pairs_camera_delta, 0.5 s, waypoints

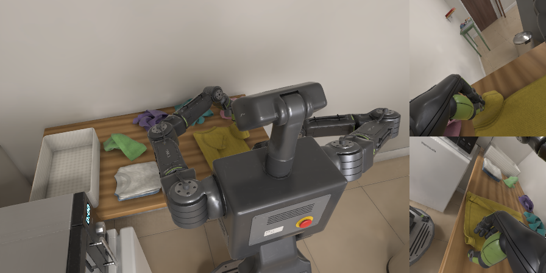R 224 126 1188, 5 71 70, -100 2 5, 36, tips 15 21 124, 21 72 126, 4 72 125, -13 73 122, -28 75 109. L 153 -52 1311, 10 69 71, -93 31 -18, 0, tips 15 -42 124, 21 -48 125, 7 -50 127, -13 -47 121, -28 -49 110. Base. Camera 1863, -3 -71 -71

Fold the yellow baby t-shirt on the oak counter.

R: position x=+1 y=+7 z=+7 rotation rx=+0.0 ry=+0.0 rz=-0.1 grip=+1 thumb thumb_x=+0 thumb_y=+0 thumb_z=+0 index index_x=+0 index_y=+0 index_z=+0 middle middle_x=+0 middle_y=+0 middle_z=+0 ring ring_x=+0 ring_y=+0 ring_z=+0 little little_x=+0 little_y=+0 little_z=+0 | L: position x=+0 y=+0 z=+0 thumb thumb_x=+5 thumb_y=-37 thumb_z=-21 index index_x=-3 index_y=+21 index_z=-11 middle middle_x=-2 middle_y=+13 middle_z=-7 ring ring_x=+0 ring_y=+0 ring_z=+0 little little_x=+0 little_y=-1 little_z=+0
